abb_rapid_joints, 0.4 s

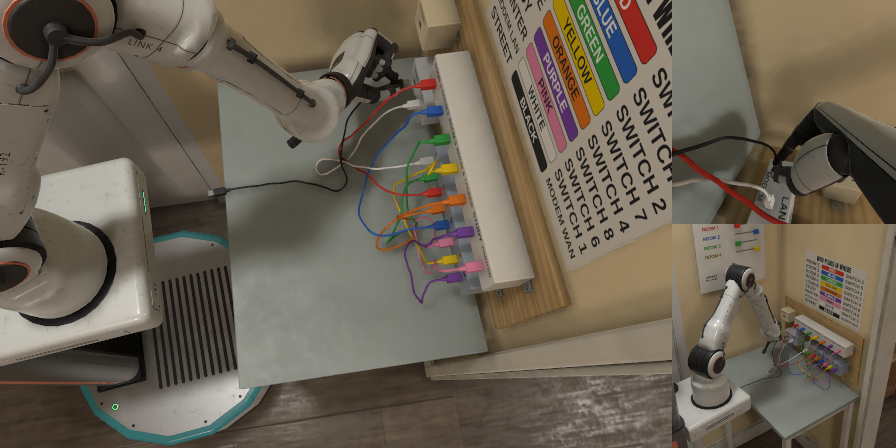R joints -17 36 118 -23 -46 -34, 693 263 124, 79 -2 -62, 6 100 5, 1, tips 22 52 176, 23 84 178, 10 63 91, -14 60 81, -31 59 73. Torso joints 556. Camera 451 -270 920, 7 32 -95, 97 -24 -1
MoveAbsJ [-16.9,35.9,118.0,-23.5,-45.9,-33.8], vmax, fine, tool0;
g_MoveTo 0.5;
Set_thumb [22.0,51.6,176.4];
Set_index [22.5,83.7,178.5];
Set_middle [9.6,63.1,90.9];
Set_ring [-14.3,60.3,80.7];
Set_little [-30.9,58.7,73.3];
Set_torso [555.9];

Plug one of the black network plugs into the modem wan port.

MoveAbsJ [-17.0,36.1,117.3,-23.6,-44.5,-33.9], vmax, fine, tool0;
Set_thumb [22.8,57.0,175.0];
Set_index [23.3,77.9,176.9];
Set_middle [9.5,63.1,91.2];
Set_ring [-14.8,60.4,79.7];
Set_little [-30.4,59.2,72.6];
